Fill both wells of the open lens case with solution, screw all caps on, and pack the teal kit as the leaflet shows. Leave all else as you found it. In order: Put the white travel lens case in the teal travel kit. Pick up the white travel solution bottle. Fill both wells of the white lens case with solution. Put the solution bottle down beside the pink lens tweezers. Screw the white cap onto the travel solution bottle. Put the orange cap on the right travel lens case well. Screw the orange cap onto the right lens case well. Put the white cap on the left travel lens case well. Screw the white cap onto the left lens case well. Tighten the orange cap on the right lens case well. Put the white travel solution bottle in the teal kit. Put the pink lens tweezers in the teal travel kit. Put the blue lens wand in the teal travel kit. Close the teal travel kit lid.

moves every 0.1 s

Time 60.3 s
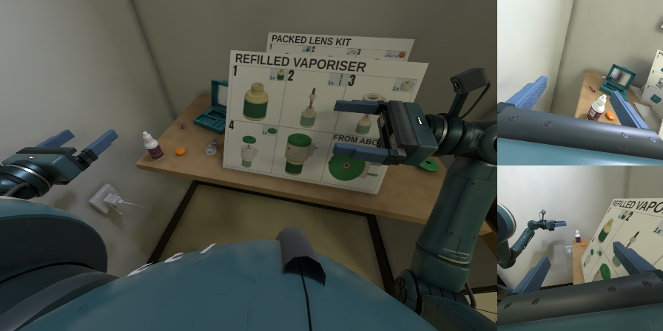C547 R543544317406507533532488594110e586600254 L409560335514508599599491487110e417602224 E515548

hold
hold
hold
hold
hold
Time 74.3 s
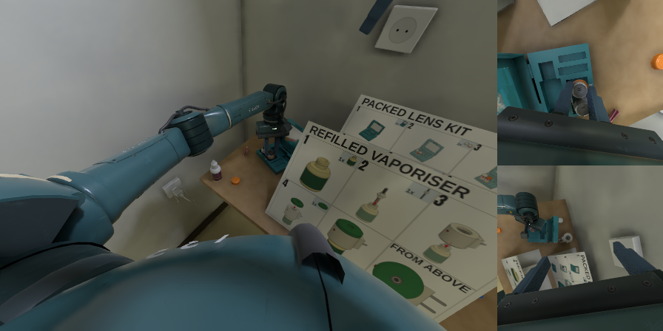C548 R567511363503587550563459566110e589514286 L522616366504598478402500482026e469557324 E517549

L500507500
L500505500
L500504500
hold
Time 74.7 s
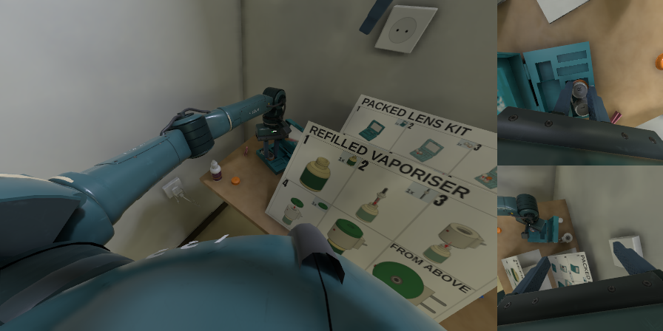C548 R567511363503587550563459566110e589514286 L522619366504598478402500482026e469557324 E517549

L501501500
hold
L500501500
hold
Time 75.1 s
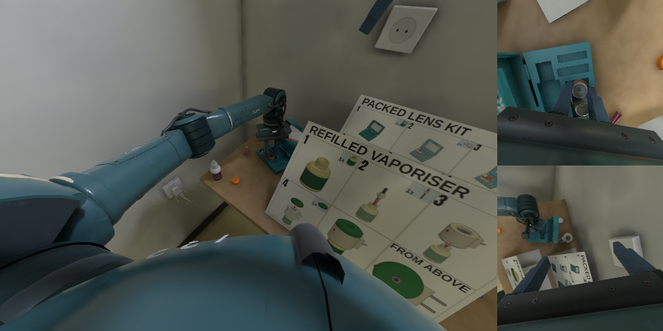C548 R567511363503587550563459566110e589514286 L522619366504598478402500483026e469557323 E517549

L500501500500500500510
L500501500500500500507
hold
hold
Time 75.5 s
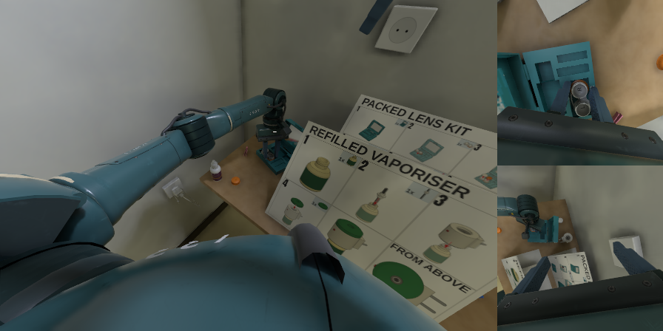C548 R567511363503587550563459566110e589514286 L522619366504598478402500483033e469557323 E517549

hold
hold
R500498500 L500488500
R500496500 L500477500499499500527e496494502
R499498499 L500475499499497497500e489498503
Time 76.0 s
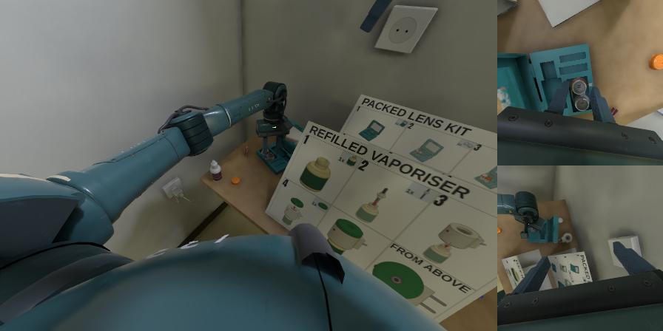C548 R567510363503587550563459566110e589514286 L522613366504597478402500481042e468556324 E517549

R500503500 L499481497498495493500
L497483493497492490500
R500502500 L494481488496489487500
L491479485495487486500
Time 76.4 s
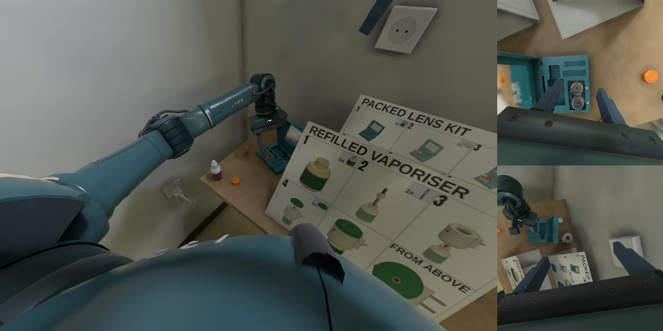C548 R567512363503587550563459566110e590514286 L521605363523594476406515468060e456560325 E517549

L488480484494487487500
L486483485494487487500
L484484485493486487500
L482485486493486488500
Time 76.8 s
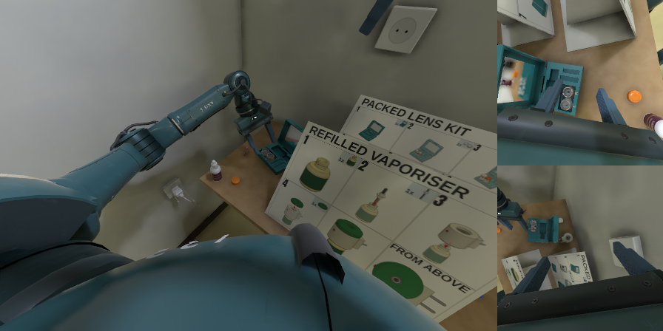C548 R567512363503587550563459566110e590515286 L514597356545586475419527448060e437567322 E517549

L481486487492487489500
L480487488492487489500
L479488489492486489500
L478489490491486490500
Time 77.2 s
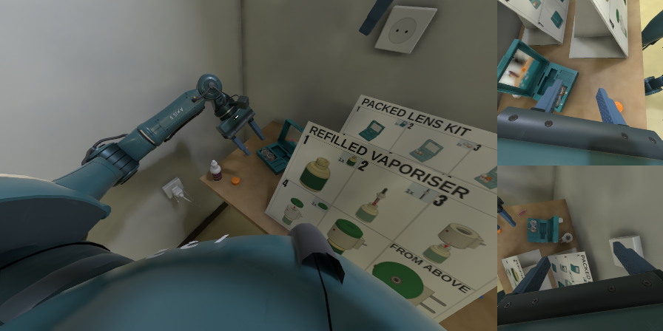C548 R567512363503587550563459566110e590515286 L506592351563575477436532430060e421572316 E517549

L477490491491486491500
L475491492491486491500
L474493492491486491500
L473495493491486491500
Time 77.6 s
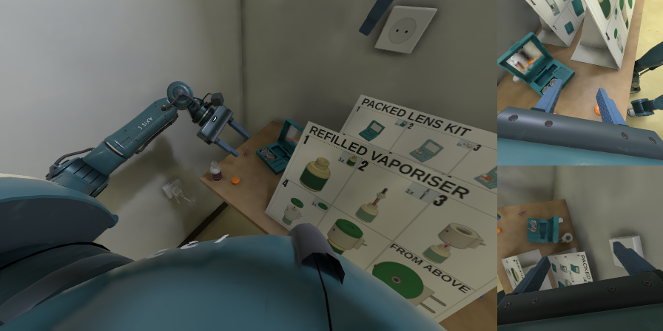C548 R567512363503587550563459566110e590515286 L495588348576563483457529414060e407574306 E517549

L473497494491486491500
L472500495491485491500
L472503495491485491500e472499467
L472507495491486492500
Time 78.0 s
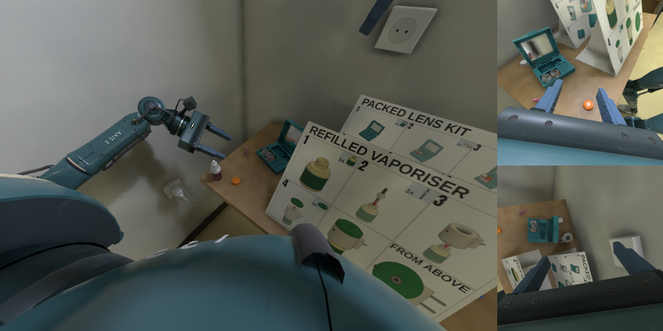C548 R567512363503587550563459566110e590515286 L483588346586551494481521404060e393574292 E517549

L472510495491486492500
L473514496492485492500
L474518495493484491500
L477522494493484491500
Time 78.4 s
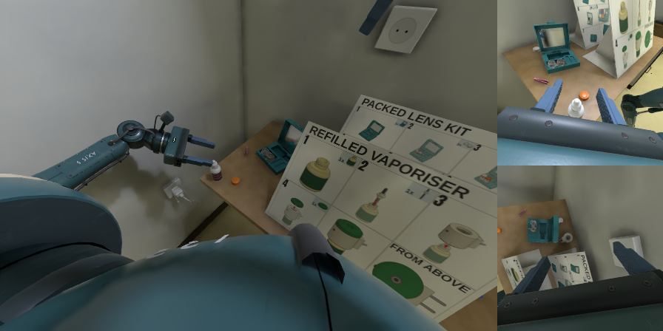C548 R567512363503587550563459566110e590515286 L471595344591540509505511401060e383572277 E517549

L479525494494485491500
L482529494495485491500
L484531494496484491500
L490529495497486493500
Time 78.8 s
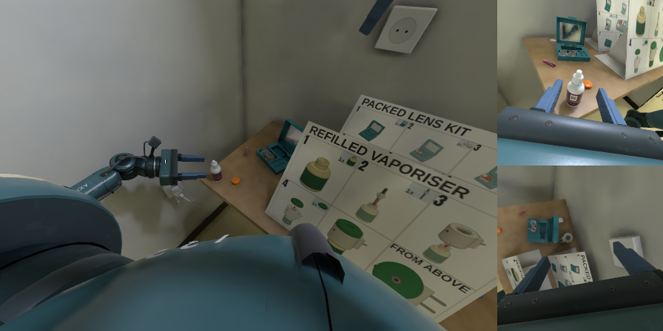C548 R567512363503587550563459566110e590515286 L464605342592530526526503404060e383578260 E517549

L497523497499490495500
L500513500500495497500
hold
hold
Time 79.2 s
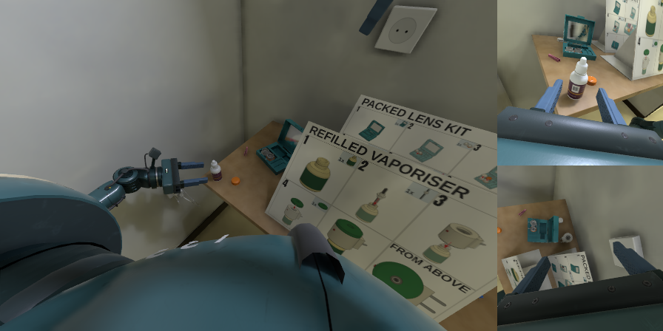C548 R567512363503587550563459566110e590514286 L463611341590526534535500406060e386583254 E517549

hold
L508506504
L514512508
L516511508
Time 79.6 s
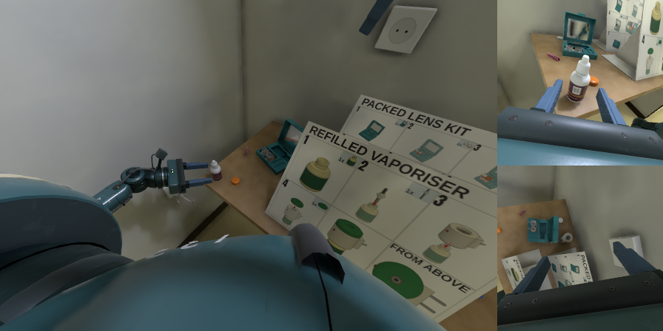C548 R567512363503587550563459566110e590514286 L467615343590526534535500406060e388585256 E517549

L513506506
L511503504
L509503504
L506502503
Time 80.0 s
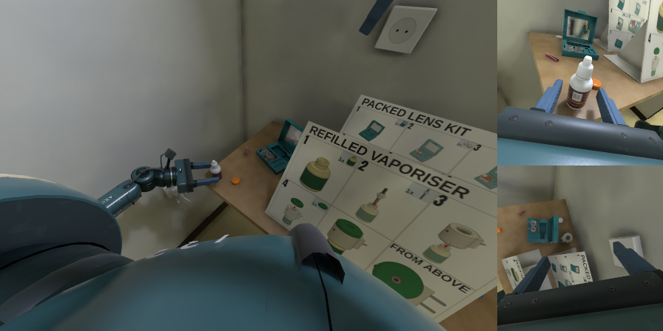C548 R567512363503587550563459566110e590514286 L472616345590526534535500406060e391588259 E517549

L504501502
hold
hold
hold
L500500500500500500460
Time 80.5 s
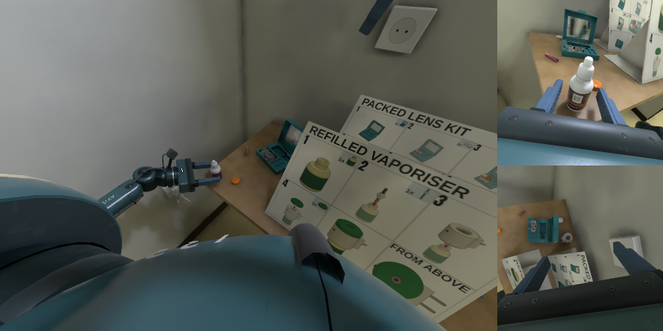C548 R567512363503587550563459566110e590515286 L472616345590526534535500406060e391588260 E517549

L500500500500500500460
L500500500500500500460
L500500500500500500460
L500500500500500500461
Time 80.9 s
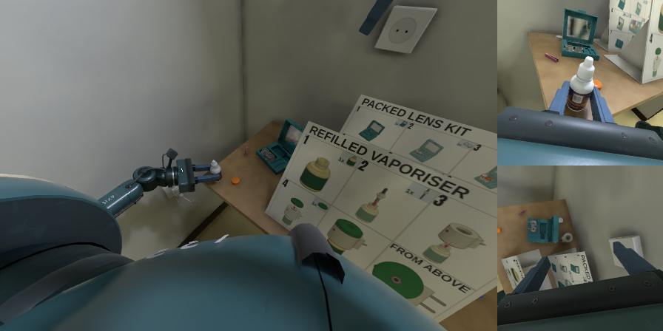C548 R567512363503587550563459566110e590515286 L472616345590526534535500406035e391588260 E517549

hold
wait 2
R494492494499497501460 L500493500
R486485486497493503460 L501485499
R473486475497488504460e501492497 L505478498501502501500
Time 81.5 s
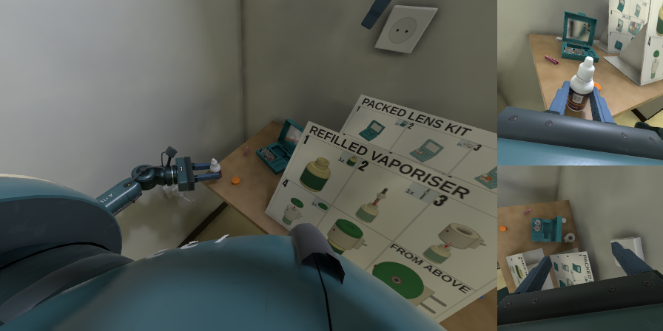C548 R565510361501587549561461569105e589513286 L472614345590526534535500406035e390587260 E517549

R463494466496485505460e510494493 L511474498503504503500
R458502462496485506460e515496491 L522467498505506505500
R457508462496485506460e514496491 L531460499506506506500
R455513465496484506465e513498491 L534456501506505506500
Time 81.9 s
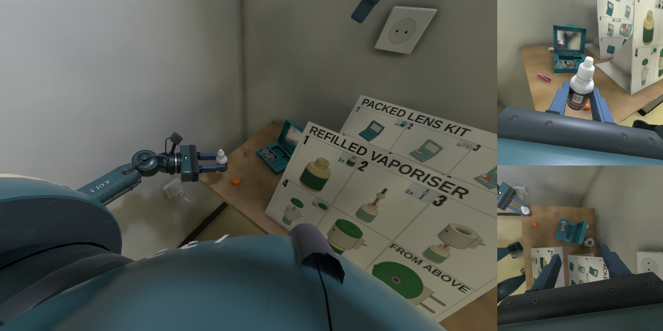C548 R547508346483589542546470583064e594511283 L481600345591530529528508404035e385579270 E517549

R454516470496484507500e510495492 L533454502507504505500
R460516480497487507500e505497496 L531453503507503505500
R470514490498490505500 L530452503507501505500
R483509497 L528451503507500504500e516496532
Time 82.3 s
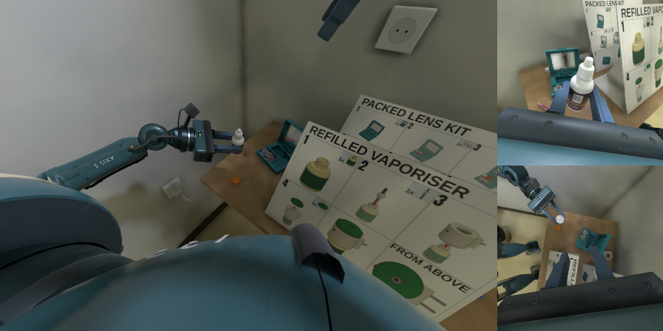C548 R531514337468588534532476592038e596510281 L495580346589535528522520405035e387570285 E517549

R493504500499498501500 L527451503507498504500e521502531
L526450501507496504500
L525449500507495503500
L524449499507494503500
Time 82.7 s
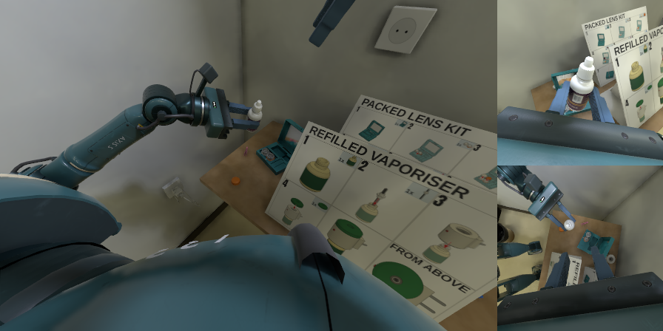C548 R529516337467588533530477592038e595511282 L505562346586537534524530408035e397571299 E517549

L523449497507492503500
L523449494507490503500
L523452492507489502500
L522464494506490502500
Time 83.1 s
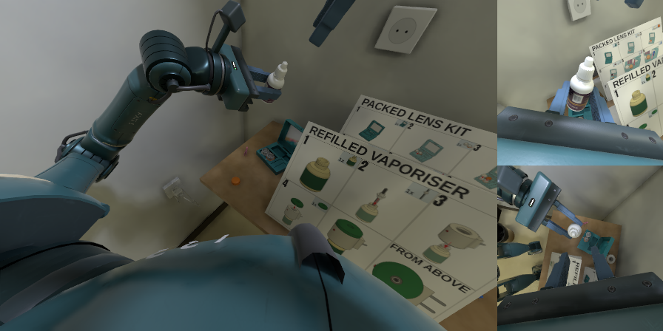C548 R529516337467588533530477592038e595511282 L516538344578537550535541416035e415566316 E517549

L519478496504492501500
L512490499502496501500
hold
L500500500500500500500
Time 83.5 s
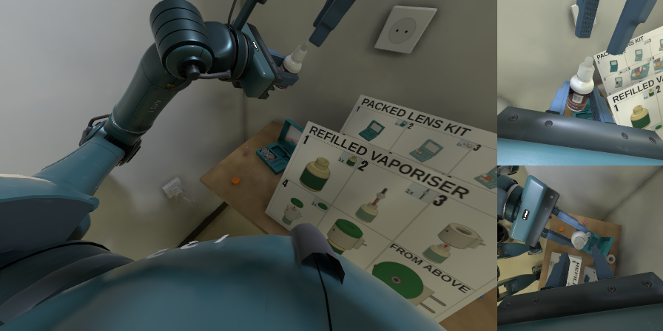C548 R529516337467588533530477592038e595511282 L522532344574536557540545420035e425561322 E517549

hold
hold
R496504502
R491509504
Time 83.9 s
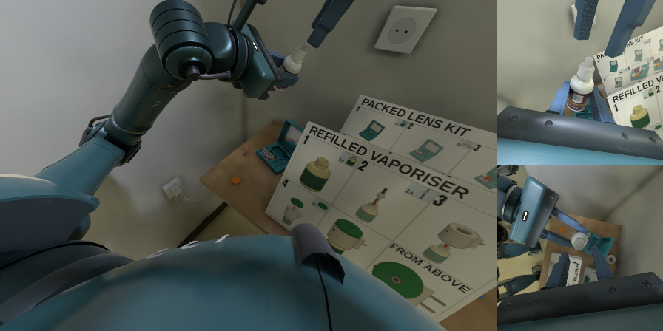C548 R528516337467588533530477592038e595511282 L522532343574536557540545420035e425561322 E517549

R490513506500500499500
R493514506
R495512504
R497510503
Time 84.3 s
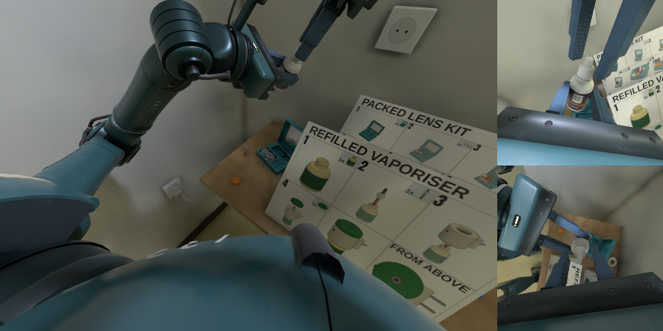C548 R525522339468589533530477592038e593514284 L522532343574536557540545420035e425561322 E517549

R498507503
R498504502
hold
hold
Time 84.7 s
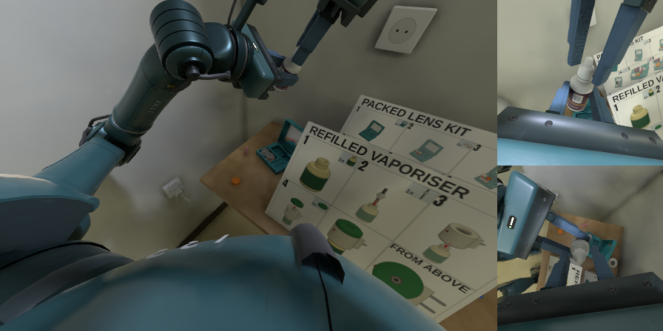C548 R524524340468589533530477592038e593515284 L522532343574536557540545420035e425561322 E517549

R500500500500500500462
hold
hold
hold
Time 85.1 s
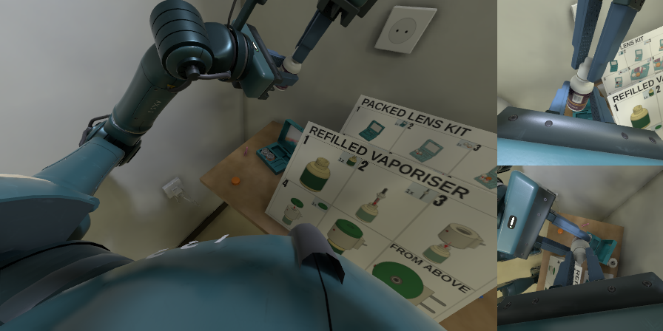C548 R524524340468589533530477592021e593515284 L522532344574536557540545420035e425561322 E517549

hold
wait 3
R501500500507481493500 L500500499499504502500
R501500500515461486500 L500500499497508503500
R500500500518451482500 L500500499496510503500
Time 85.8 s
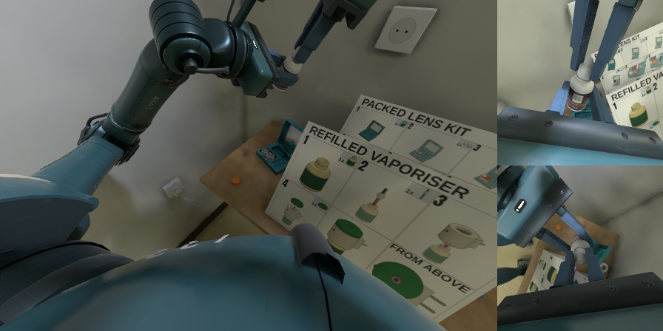C548 R524524340467588533502466594020e593515284 L522532343576539553535544417035e425561322 E517549

R500499500518451481500e499499500 L499500499497511503500
R500499501518451482500 L499500500497510504500
R501499500518451482500 L500500499497510504500
R501500500518451482500 L500500499497510504500
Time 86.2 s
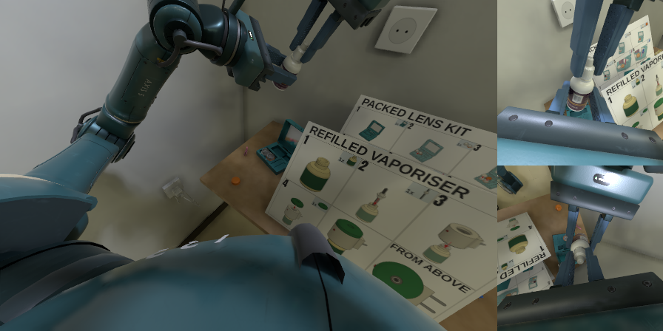C548 R524523340467589533440454565020e593516285 L522532343580545540522541411035e423559322 E517549

R501499500518451482500 L500500499497510504500
R500499501518451481500e499499500 L500500499497510504500
R500500500518452481500 L500501499497510504500
R500500500518452482500 L500501499497510504500
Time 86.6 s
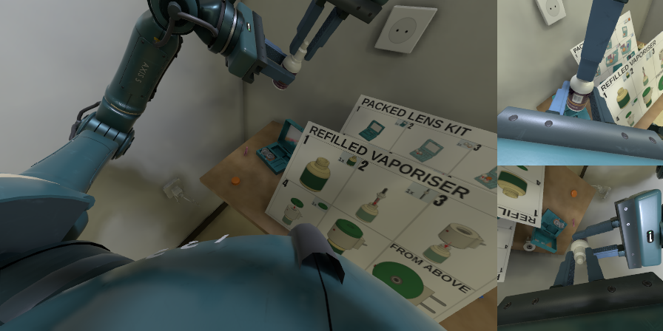C548 R524523340467589533405471486020e593516285 L522532343583551524505536407035e424557323 E517549

R501499500518451482500 L500501499497510504500
R501499500518451481500 L500501499497510504500
R500499500518451481500e499498500 L500501499497510504500
R500499500518451482500 L500501499497510504500
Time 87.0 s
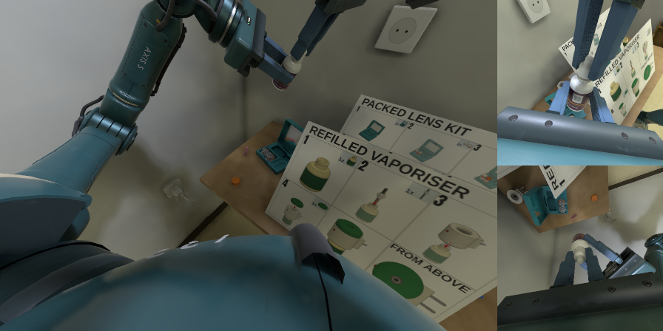C548 R524523340468589533437506423020e592517285 L522532343582556509489531406035e426555324 E517549

R500499500518452482500 L500500500497510504500
R500499500518452482500 L500501500497510504500
R500499500518451482500 L500501500497510504500
R500499500517451482500 L500501500497510504500
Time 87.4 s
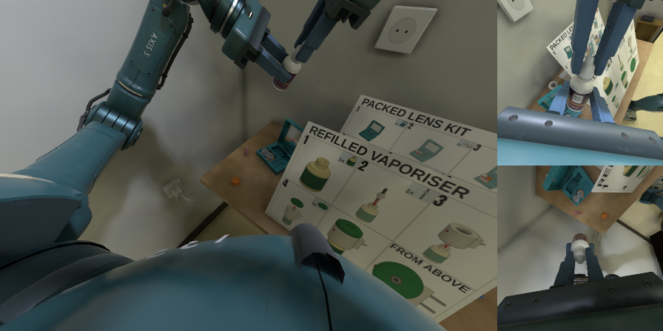C548 R524523340468588534507538408020e592518286 L522532343579561494473525407035e430552326 E517549

R500499500517451482500e500497499 L500501500497510504500
R500499499517451482500 L500501500497510504500
R500499499518451482500 L500501499498509504500
R500499499518451482500 L500501500498509504500
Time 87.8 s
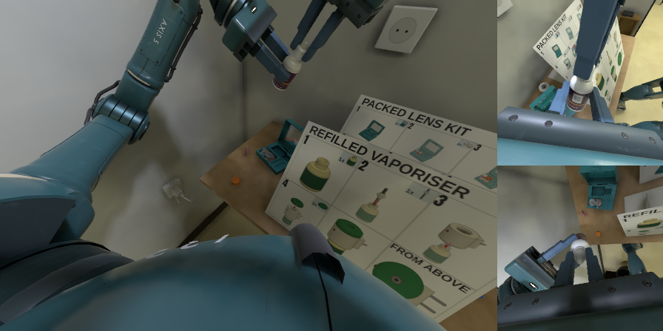C548 R524523340468588534573546449020e592517286 L522532342574564479459519411035e434550328 E517549

R500499500518451482500 L500501500497510504500
R500499500517451482500 L500501500497510504500
R501499499517451482500 L500501500497509504500
R501499499518451482500e501498499 L500501500497509504500e510488502
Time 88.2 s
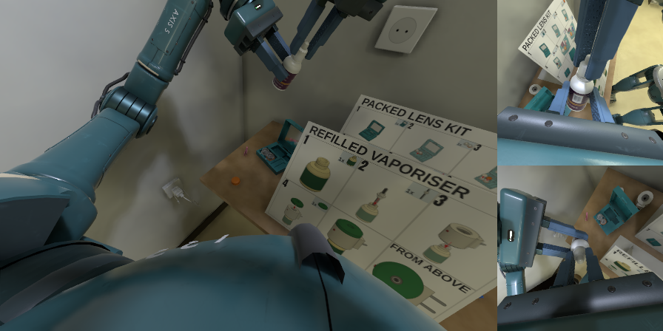C548 R524523340468589533595530513020e591518286 L522532342568566467447513416035e440546329 E517549

R501498499517454483500 L500501500497509504500e507486502
R501497499511471489500 L500499500498506502500
R501497499504489496500
hold
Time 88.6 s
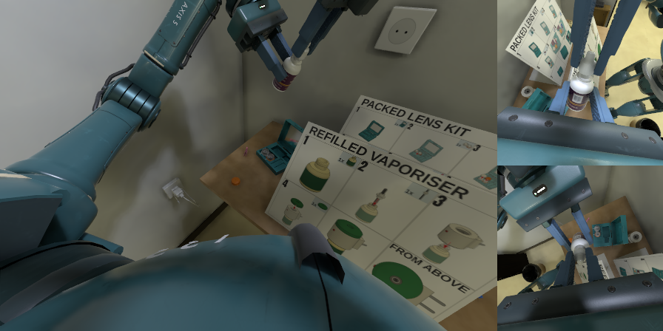C548 R525522340468589533577505563020e592518286 L521533342561567458438507422035e442543329 E517549

hold
L500500500
R500500500
R500498499500500500508 L500500500500500500508
R503493497
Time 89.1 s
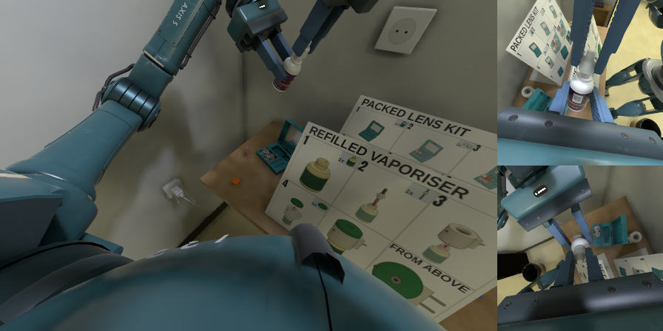C548 R525522339467589533577505563020e592517286 L522533342561567458438507422035e442543329 E517549

R505487495
R507482493
R507481493 L499500500500499500500
R504488495 L491504499498496501500
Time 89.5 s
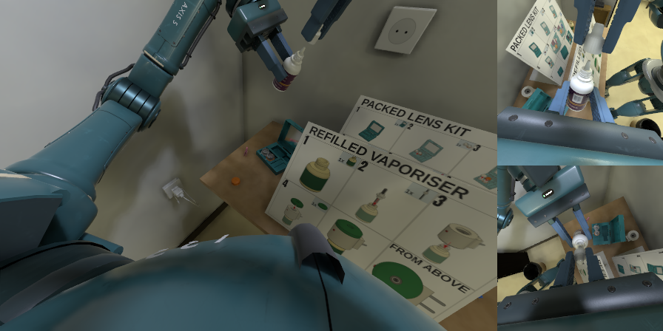C548 R528515337467588533577505563020e592514284 L521533342561567458438507422035e442543329 E517549

L484511498495492502500
R500500500 L485528498492488503500
L492546499490486503500
L499555505489485503500
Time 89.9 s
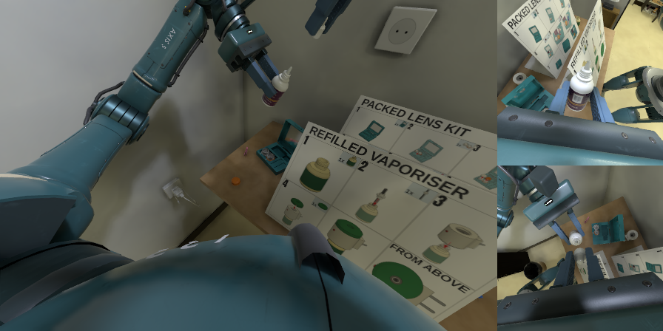C548 R528514336467589533577505563020e593513284 L517541341564566461449499414035e432552327 E517549

L504555511488485503500
L507553517488485503500
L510551521488484503500
L512550525488484503500
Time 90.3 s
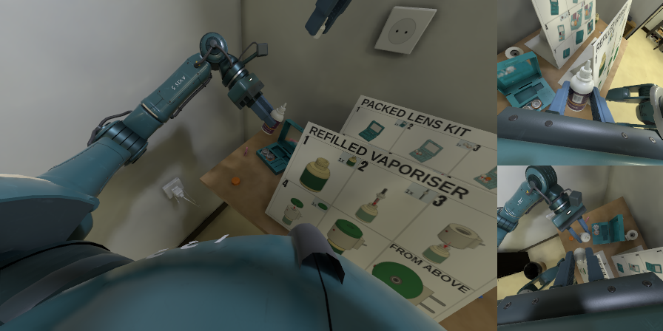C548 R528514336467588533577505563020e592513284 L518564347569563465470481407035e429563322 E517549

L513548527488485503500
L513547530488485502500
L514545531488485502500
L514545532488485502500
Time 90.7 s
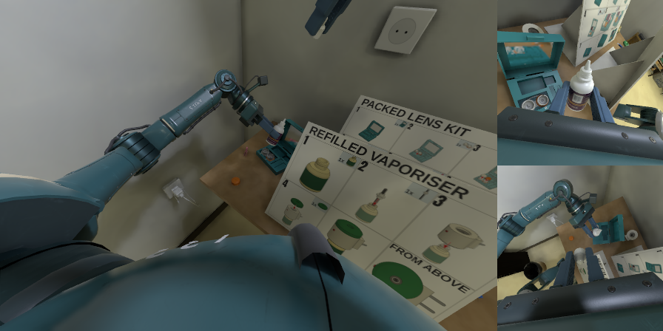C548 R528514336467589533577505563020e592513284 L525588360575559470494460408035e435569321 E517549

L514543532488486502500
L510538525490488501500
L507529516490489502500
L503516508478482506500
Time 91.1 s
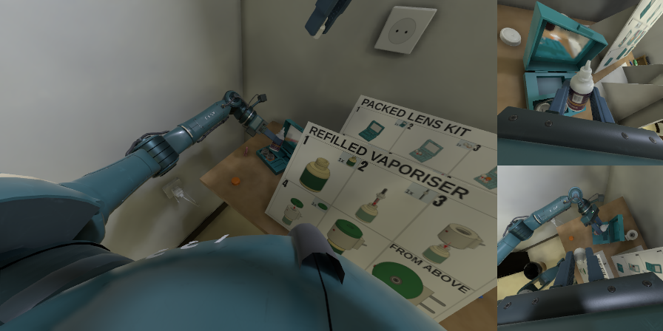C548 R528514336467589533577505563020e592513284 L528603370578556474510447416035e445571321 E517549

L502504503465474511500
L500499501459470513500
L500498500457469514500
L500499500457469514500
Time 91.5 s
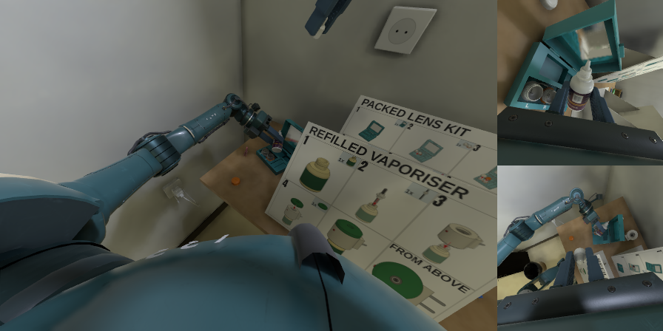C548 R528514336467588533577505563020e592513284 L529605371579556475549418470035e446571321 E517549

L500500500457469514500
L500500500457469513500
L500499500457469513500
L500500500456469514500
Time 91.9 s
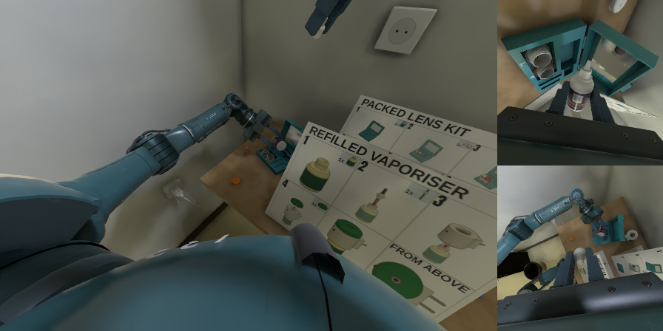C548 R528514336467589533577505563020e592513284 L529605371579556475560435546035e445570322 E517549

L500500500456469514500
L500500500457469513500
L500499500460471512500
L500499500474482508500
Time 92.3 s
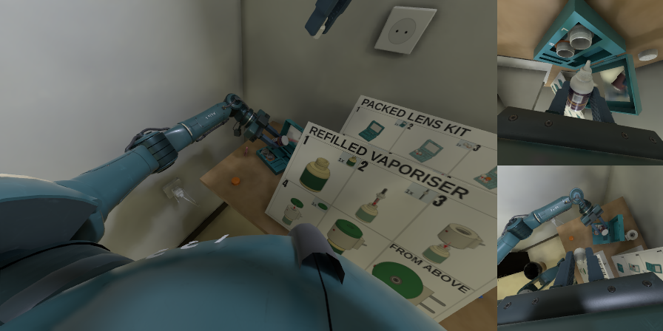C548 R528514336467589533577505563020e592513284 L529605371579556475536490593035e444569322 E517549

L500500500490493503500
hold
L499500500500500500500
L499500500
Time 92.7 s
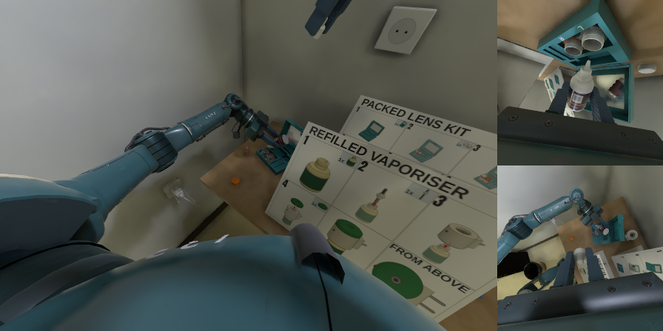C548 R528514336467589533577505563020e592513284 L529605371579556475530500595035e444569322 E517549

L500506500
L500511500
L500508500
hold
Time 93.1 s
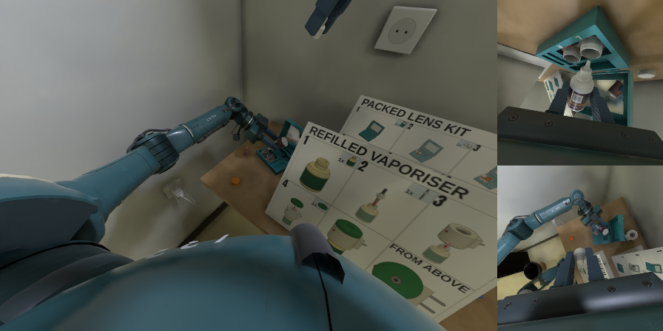C548 R528514336467589533577505563020e592513284 L529608371579556475530500595035e445569322 E517549

L500500499
hold
hold
L500500500500500500504
hold
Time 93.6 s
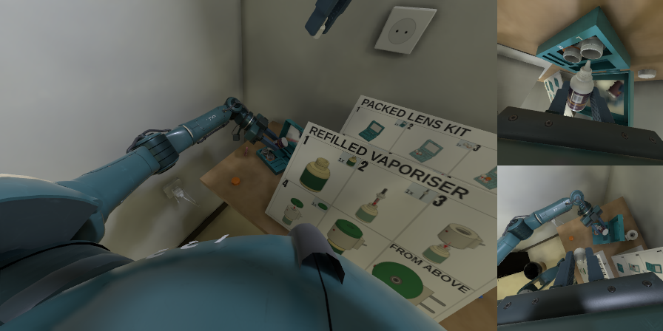C548 R528514336467589533577505563020e592513284 L529608371579556475530499595035e445570322 E517549

hold
hold
hold
hold
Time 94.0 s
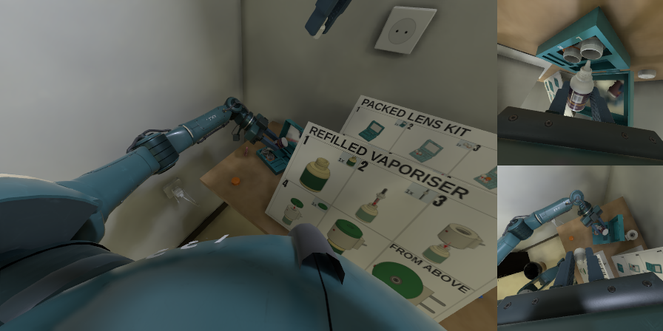C548 R528514336467589533577505563020e592513284 L529608371579556475530500595035e445570322 E517549

hold
hold
hold
hold
